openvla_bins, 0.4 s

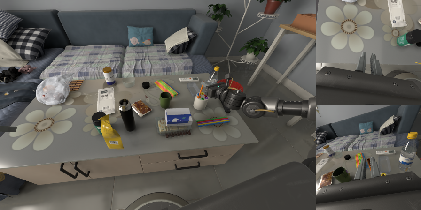R 274 -129 730, -35 -51 79, 93 -26 25, 13. L -578 94 486, 3 25 97, 100 4 -4, 14. Base. Camera 1098, 0 -70 -71

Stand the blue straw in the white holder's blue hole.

152 147 106 100 134 156 30 128 128 128 128 128 128 32 128 128 128
